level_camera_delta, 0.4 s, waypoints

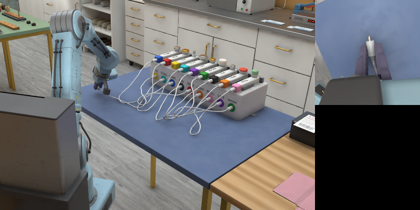R -255 667 1541, -32 85 42, 79 0 61, 12. Camera 706, 1 44 90, 100 -2 0

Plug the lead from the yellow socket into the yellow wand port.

R562437494500554500488
